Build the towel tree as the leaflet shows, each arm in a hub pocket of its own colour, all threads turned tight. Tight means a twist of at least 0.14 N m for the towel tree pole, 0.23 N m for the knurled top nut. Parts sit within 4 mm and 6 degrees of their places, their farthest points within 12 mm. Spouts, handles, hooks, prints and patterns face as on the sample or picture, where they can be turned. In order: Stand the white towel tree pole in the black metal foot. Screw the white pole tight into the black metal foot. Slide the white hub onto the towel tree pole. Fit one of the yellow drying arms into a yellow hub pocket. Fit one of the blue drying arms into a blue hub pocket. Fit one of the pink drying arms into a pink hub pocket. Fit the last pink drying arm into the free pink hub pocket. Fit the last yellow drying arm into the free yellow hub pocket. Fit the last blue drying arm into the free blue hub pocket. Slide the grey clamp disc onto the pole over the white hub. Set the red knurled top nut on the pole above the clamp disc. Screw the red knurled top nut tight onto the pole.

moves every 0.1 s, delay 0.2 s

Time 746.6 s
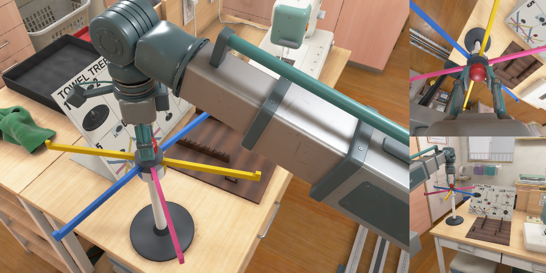C547 R474619355500600500497500600032e495568344

hold
hold
hold
hold
R500502500499499500513
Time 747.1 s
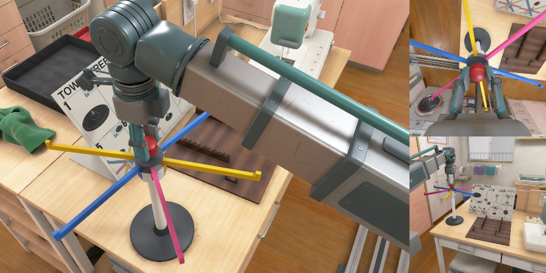C547 R474619355500600500531500595032e495568344

R500502500499497500500
R500502500499488500500
R500500500499475500500
R500499500500457500500
R500499500500442500500
R500500500500432500500
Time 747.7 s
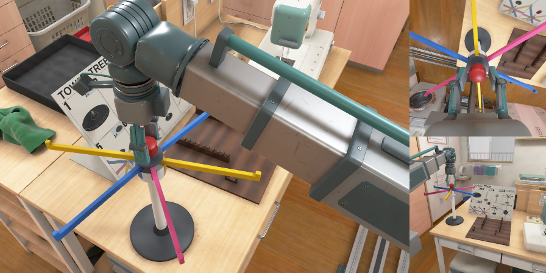C547 R474619355500600499514501599045e495569344

R500500500499429500500
R500500500499428500500
R500500500499428500500
R500500500500427501500
R500500500500427501500
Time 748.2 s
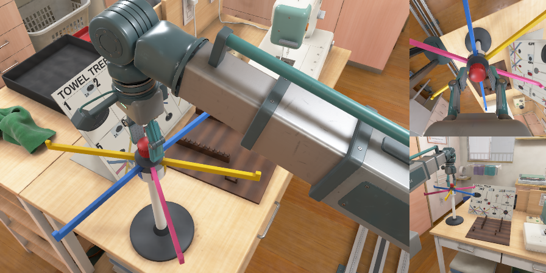C547 R474619355501600499425501566045e495569344

R500500500500427500500
R500500500499428500500
R500500500499428500500
R500500500499428500500
R500500500500428500500
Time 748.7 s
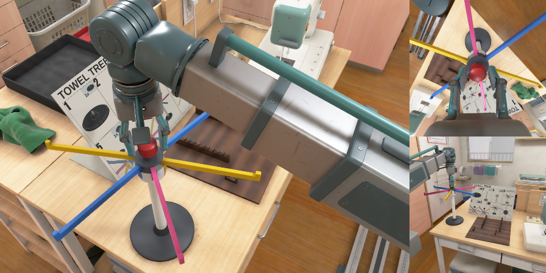C547 R474619355501600500406500467045e495569344

R500500500500428500500
R500500500500428501500
R500500500499427501500
R500500500499427500500
R500500500500428500500
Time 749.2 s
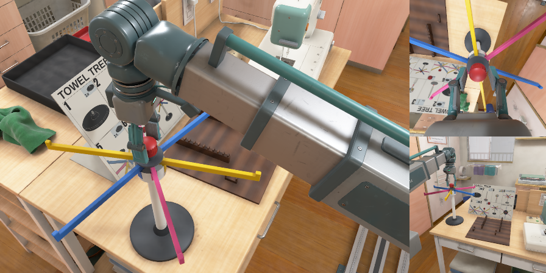C547 R474619355501600500482500402045e495569344

R500500500500428500500
R500500500500428500500
R500499500499427500500
R500500500499428500500
R500500500499428501500
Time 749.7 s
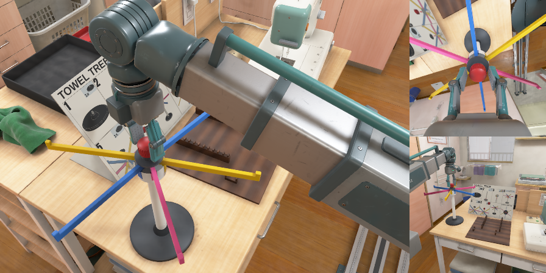C547 R474619355501600500577499436045e495569344

R500500500499428501500
R500500500500427501500
R500500500500429500500
R500500500500439500500
R500500500500453500460
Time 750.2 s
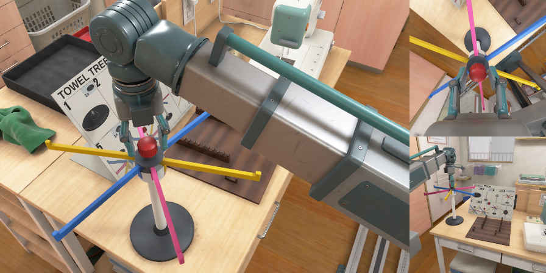C547 R474619355501600499593500536045e495569345

R500500500500472500460
R500500500500486500460
hold
R500500500500499500464
hold
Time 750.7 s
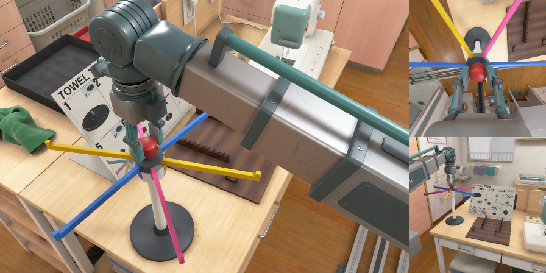C547 R474619355501600500562500579033e494569344

hold
hold
hold
R500500500500512500500
R500500500500526500500
R500500500500545500500
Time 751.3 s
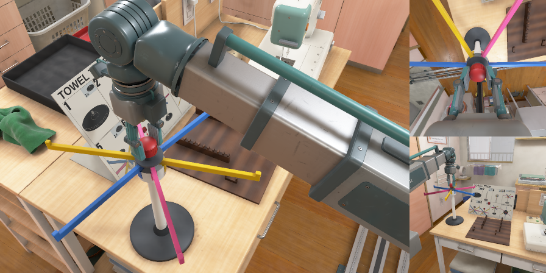C547 R474619355501600500562500579032e494568344

R500500500500558500500
R500500500500567500500
R500500500500571500500
R500500500501572500500
R500500500501572499500
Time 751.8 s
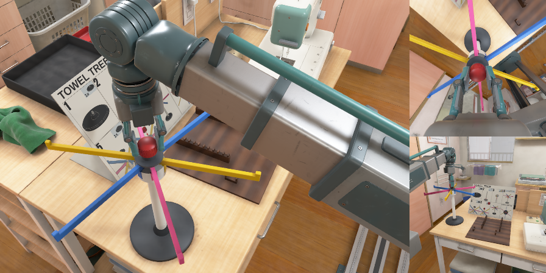C547 R474619355501600499598499518032e495569344

R500500500501572499500
R500500500501573499500
R500500500501573499500
R500501500501573499500
R499501500500572499500
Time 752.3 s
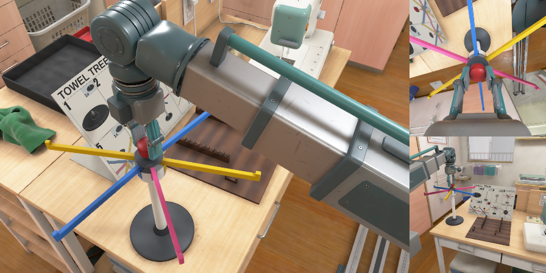C547 R474619355500600499564499423032e495569344

R499501500500572499500
R499501500500572499500
R499501500500572499500
R499501500500572499500
R500501500500573499500
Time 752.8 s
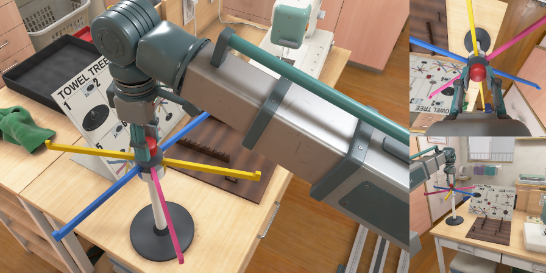C547 R474619355500600499464499407032e495569344

R500501500500573499500
R500501501500573499500
R500501501500572499500
R500501501500572499500
R500501500500572499500
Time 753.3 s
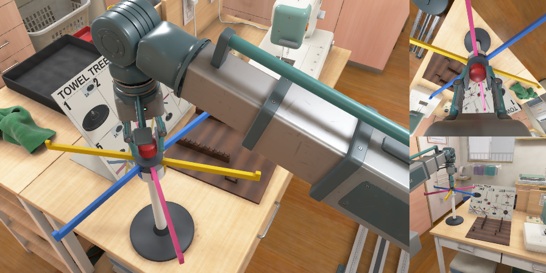C547 R474619355500600500401500486032e495569344

R500501500500573499500
R500501500499573499500
R500501500499572499500
R500501500499572499500
R500501500499570499500
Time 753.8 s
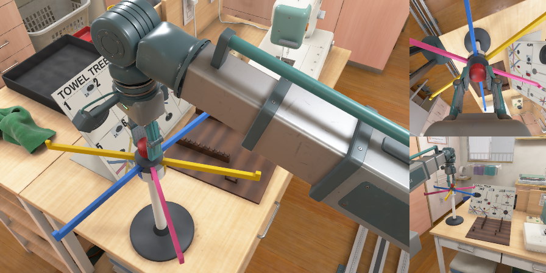C547 R474619355500600500439500580032e495569344

R500501500499561499500
R500501500499548499500
R500501500499529499500
hold
hold
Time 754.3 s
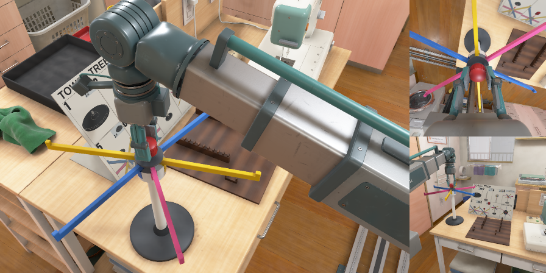C547 R474619355500600501523499597032e495569344

hold
R500501500499500500500
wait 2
R500501500499500500512
R500501500499497500500
R500501500499488500500
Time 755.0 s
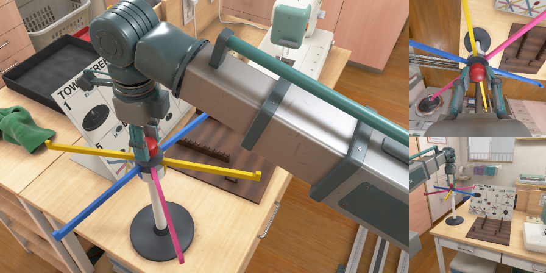C547 R474619355500600500531499595032e495569344

R500501500499475500500
R500500500499457500500
R500500500499442500500
R500500500500432500500
R500500500500429500500
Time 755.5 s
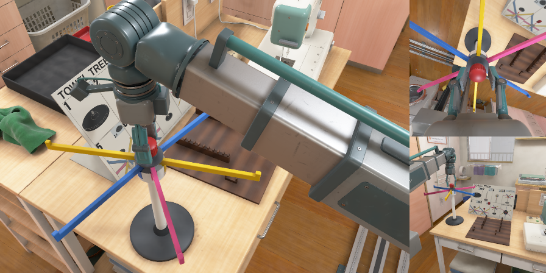C547 R474620355501600499498501600045e495569344

R500500500500428500500
R500500500499428500500
R500500500499427500500
R500500500499427500500
R500500500499427501500
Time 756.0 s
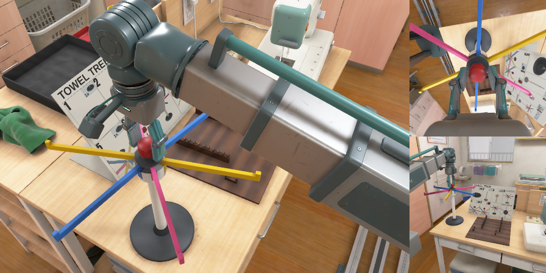C547 R474620355501600500413501549045e495569344

R500500500499428501500
R500500500499428501500
R500499500500428500500
R500499500500428500500
R500500500500428500500
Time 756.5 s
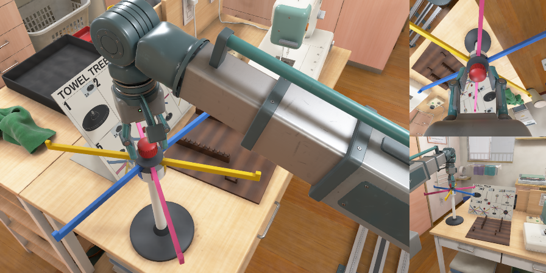C547 R474620355500600499414500448045e495569344

R500500500499428500500
R500500500499427500500
R500500500499427501500
R500500500500427501500
R500500500500428501500
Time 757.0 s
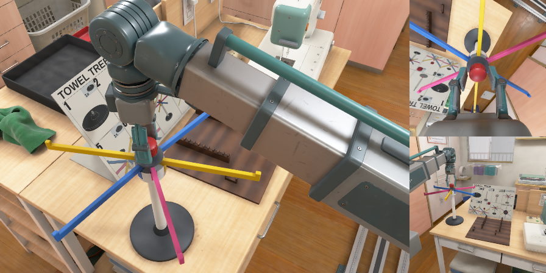C547 R474619355501600499503499400045e494569344

R500500500500428500500
R500500500500428500500
R500500500500428500500
R500500500499428500500
R500500500499428500500
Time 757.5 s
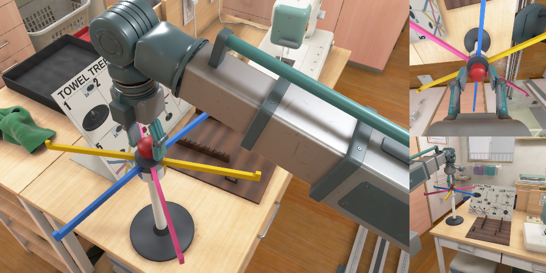C547 R474619355501600500589499454045e495569344

R500500500499427500500
R500500500499429501500
R500500500500439501500
R500500500500453501460
R500500500500472500460
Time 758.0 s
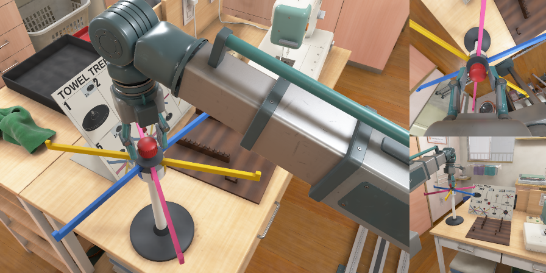C547 R474619355501600499584500554045e494569344

R500500500500486500460
R500500500500496500463
hold
hold
hold
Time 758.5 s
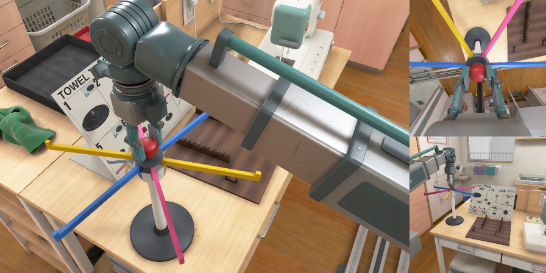C547 R474619355501600500562500579032e495569344

hold
R500500500500512500500
R500500500500525500500
R500500500500544500500
R500500500500558500500
R500500500500567500500
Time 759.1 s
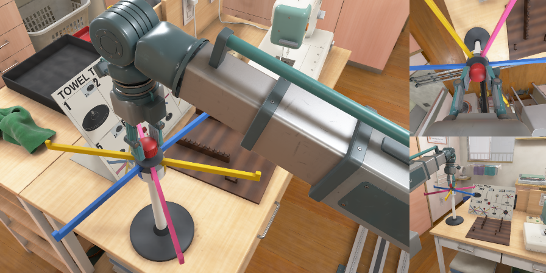C547 R474619355501600500570500571032e495569344

R500500500500571499500
R500500500500572499500
R500500500501573499500
R500500500501572499500
R500500500500572499500
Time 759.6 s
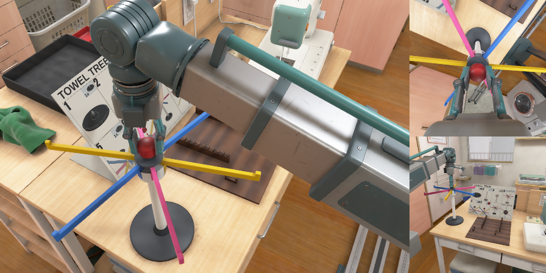C547 R474619355500600499599500486032e495569344

R500500500500572499500
R500500500500573499500
R500501500500573499500
R500501500500572499500
R500501500500572499500
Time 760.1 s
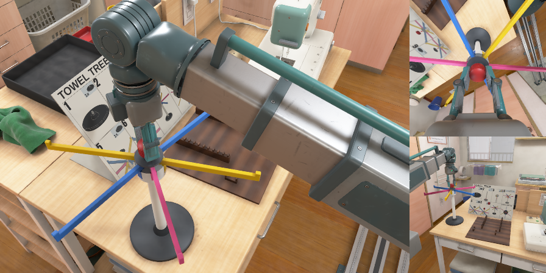C547 R474620355500600500536500407032e495569344

R500501500500572499500
R500501500500572499500
R500501500500572499500
R500501500500572499500
R500501500500573499500
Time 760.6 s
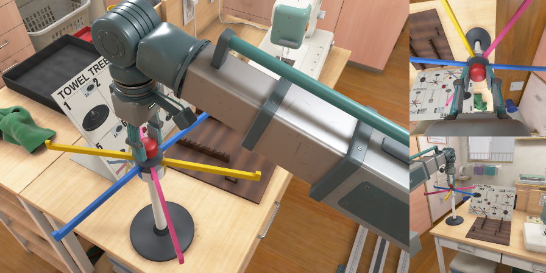C547 R474620355500600500437500422032e495569344

R500501500500573499500
R500501500499572499500
R500501500499572499500
R500501500499572499500
R500501500499572499500
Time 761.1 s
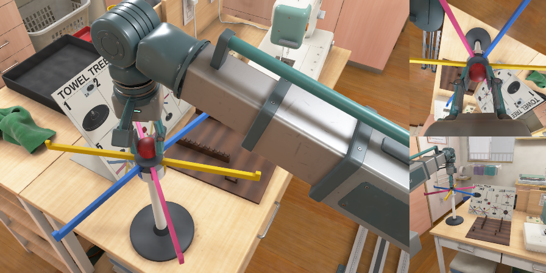C547 R474620355500600500401500517032e495569344

R500501500499572499500
R500501500499573499500
R500501500499571499500
R500501500499561499500
R500501500499547499500
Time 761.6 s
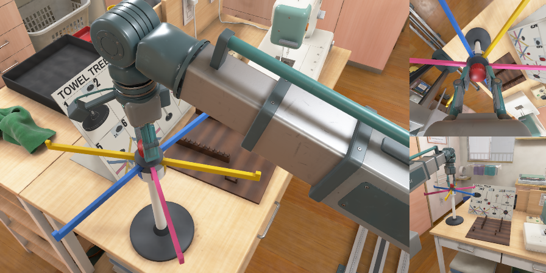C547 R474620355500600500466500594032e495569344

R500501500499529500500
hold
hold
hold
hold
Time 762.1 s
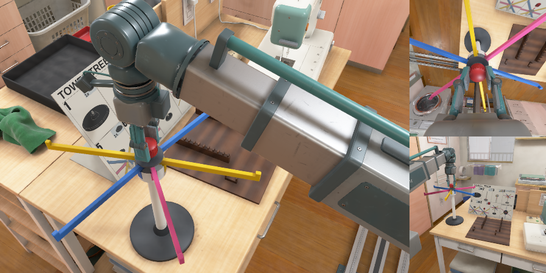C547 R474620355500600500529500596032e495569344

R500501500499499500513
R500501500499497500500
R500501500499488500500
R500501500499475500500
R500500500500457500500
R500500500500442500500
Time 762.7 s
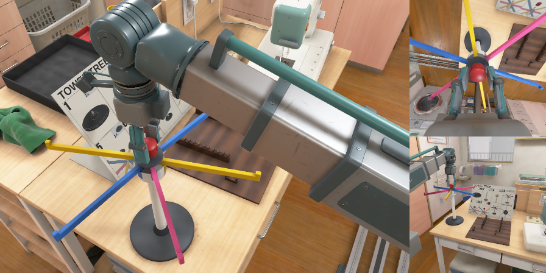C547 R474620355501600500527500596044e495569344

R499500500500432500500
R500500500499429500500
R500500500499428500500
R500500500499428501500
R500500500499428501500
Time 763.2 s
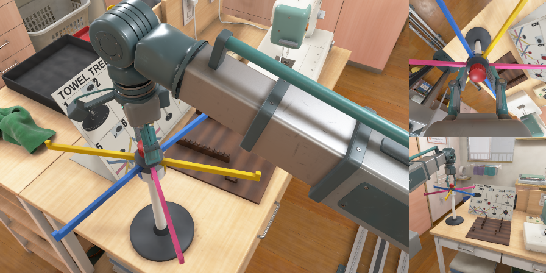C547 R474620355501600500449501586045e494569344

R500500500499428501500
R500500500500427500500
R500500500500427500500
R500499500500428500500
R500499500499428500500
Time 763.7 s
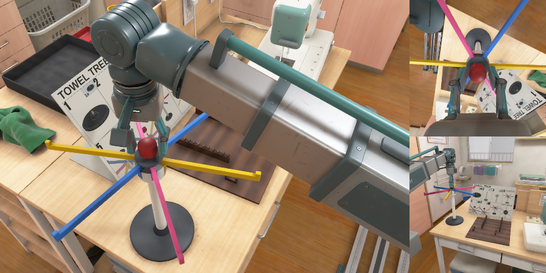C547 R474620355500600499400500498045e495569344

R500500500499428500500
R500500500499428500500
R500500500500428501500
R500500500500428501500
R500500500500427501500
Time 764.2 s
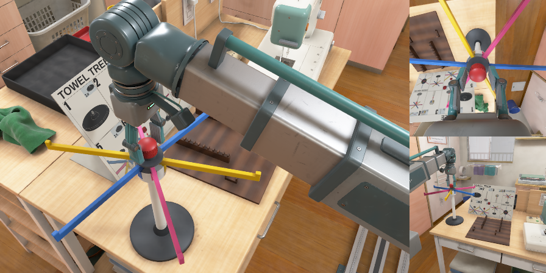C547 R474620355501600499453500412045e495569344

R500500500499427500500
R500500500499428500500
R500500500500428500500
R500500500500428501500
R500500500500428501500
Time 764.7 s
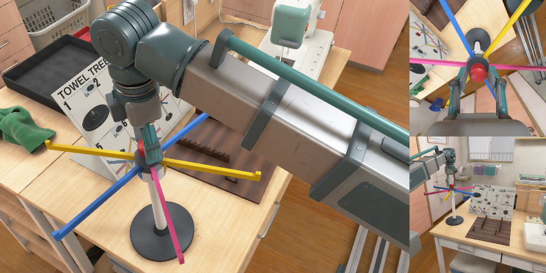C547 R474620355501600499554499416045e495569344

R500500500499428500500
R500500500500428500500
R500500500500427500500
R500500500500429501500
R500500500499439500500
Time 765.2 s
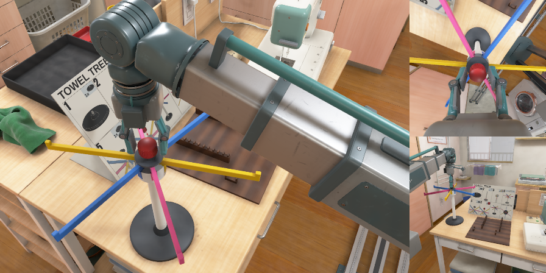C547 R474620355501600499600499505045e495569344

R500500500499453500460
R500500500500472500460
R500500500500486500460
R500500500500496500462
hold
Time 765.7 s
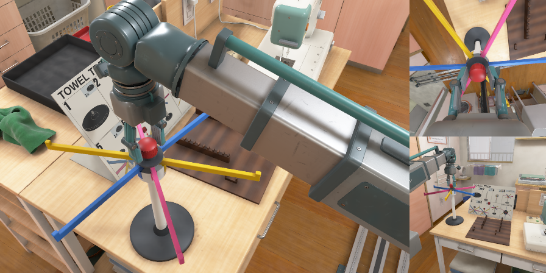C547 R474620355501600499565500576038e495569344

hold
hold
hold
R500500500500512500500
R500500500500525500500
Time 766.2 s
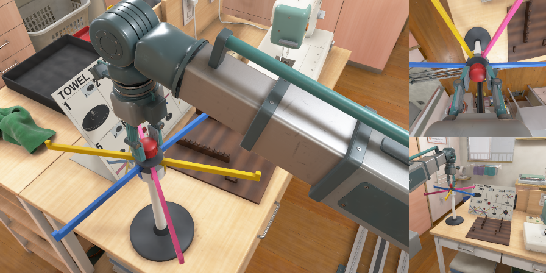C547 R474620355501600499562500579032e495569344

R500500500500544500500
R500500500501558500500
R500500500501568500500
R500500500501571500500
R500500500501572499500
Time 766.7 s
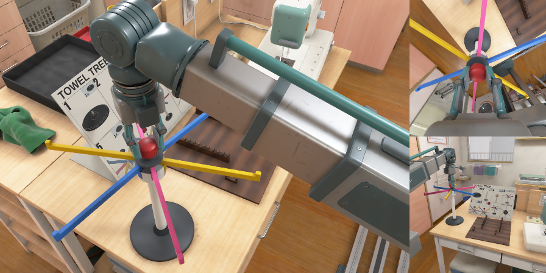C547 R474620355501600499593500537032e495569344

R500501500501572499500
R500501500501572499500
R500501500501572499500
R500501500500572499500
R500501500500573499500
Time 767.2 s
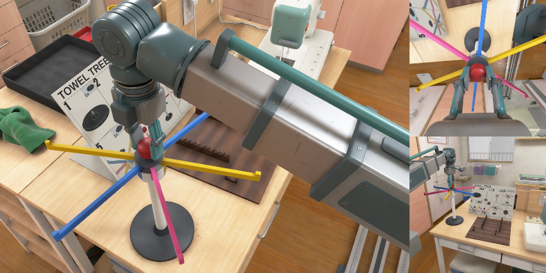C547 R474620355500600499578500438032e495569344

R500501500500573499500
R500501500500573498500
R500501500500572499500
R500501500500572499500
R500502500500572499500
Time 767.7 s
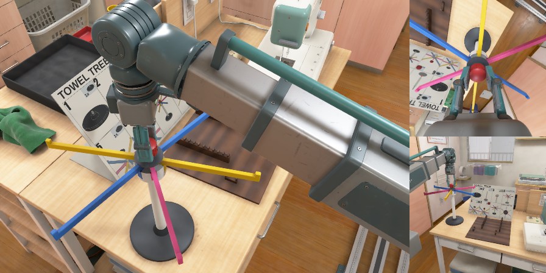C547 R474620355500600500484500401032e495569344

R500502500500572499500
R500502500500573499500
R500502500500573499500
R500502500500573499500
R500502500500572499500
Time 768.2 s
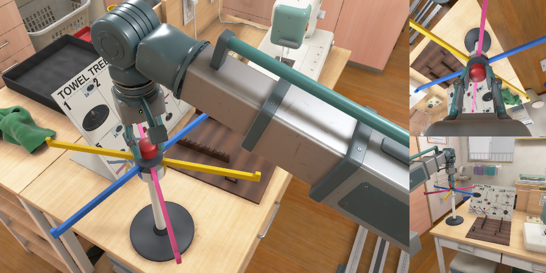C547 R474620355500600500406500465032e495569344

R500502500500572499500
R500502500500572499500
R500502500500573499500
R500502500500573499500
R500503500500573499500
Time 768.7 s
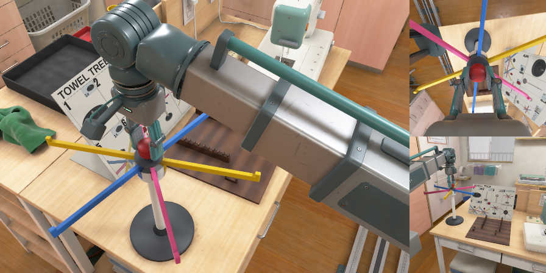C547 R474620355500600500423500564032e495569344

R500503500500570499500
R500503500500561499500
R500503500499548499500
R500503500499530499500
hold
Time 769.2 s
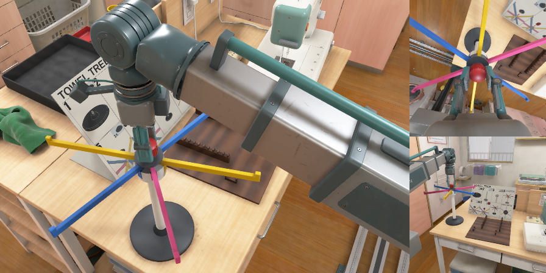C547 R474620355500600500511500599032e495569344

hold
hold
hold
R500502500499502500513
R500500500
hold
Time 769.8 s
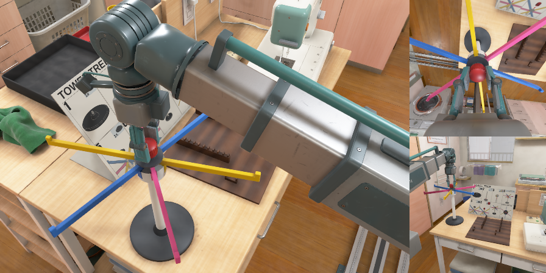C547 R474620355501600500528500596032e494569344

hold
hold
hold
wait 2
R500500500500490500500
R500500500500478500500
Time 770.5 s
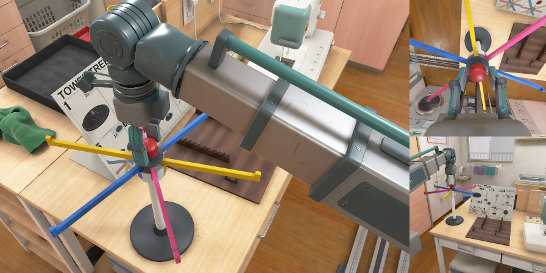C547 R474620355501600499530501595045e495569344

R500500500500462501500
R500500500500450501500
R500500500500443501500
R500500500500440500500
R500500500500439500500
